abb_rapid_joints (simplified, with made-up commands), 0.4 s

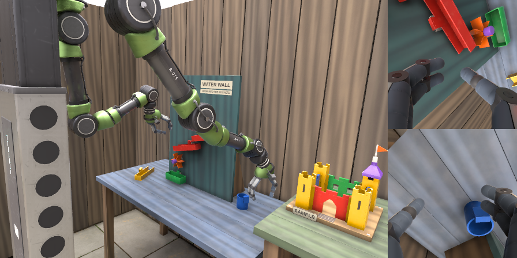R joints 10 32 38 -24 -35 -144, 676 -350 100, 0 -1 -100, -86 51 0, 78, tips 0 -48 146, 12 47 147, -12 47 146. L joints -6 0 119 -14 -107 -24, 561 191 331, 74 -11 -67, -55 47 -69, 22, tips 0 20 146, 12 -19 147, -12 -19 146. Torso joints 630. Base. Camera -308 -829 588, 72 67 -18, 69 -72 4
T_ROB_R: MoveAbsJ [9.8,32.2,38.1,-24.2,-34.5,-143.6], v10, fine, tool0;
T_ROB_R: g_MoveTo 78.0;
T_ROB_R: Set_thumb [0.0,-48.0,145.7];
T_ROB_R: Set_index [11.5,47.1,146.7];
T_ROB_R: Set_middle [-11.5,47.0,146.5];
T_ROB_L: MoveAbsJ [-6.2,-0.3,119.1,-14.5,-107.2,-24.2], v10, fine, tool0;
T_ROB_L: g_MoveTo 22.0;
T_ROB_L: Set_thumb [0.0,20.2,145.8];
T_ROB_L: Set_index [11.5,-19.3,146.9];
T_ROB_L: Set_middle [-11.5,-18.6,146.4];
Set_torso [629.8];
Set_base [0.0,0.0,0.0];

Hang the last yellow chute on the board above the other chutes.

T_ROB_R: MoveAbsJ [9.8,32.2,38.2,-24.2,-34.5,-143.6], v10, fine, tool0;
T_ROB_R: g_MoveTo 78.7;
T_ROB_R: Set_thumb [0.0,-48.3,145.7];
T_ROB_R: Set_index [11.5,47.4,146.7];
T_ROB_R: Set_middle [-11.5,47.2,147.0];
T_ROB_L: MoveAbsJ [-4.0,-0.6,108.2,-29.8,-97.9,-58.4], v300, fine, tool0;
T_ROB_L: Set_thumb [0.0,20.1,145.8];
T_ROB_L: Set_index [11.5,-19.2,147.0];
T_ROB_L: Set_middle [-11.5,-18.8,146.3];
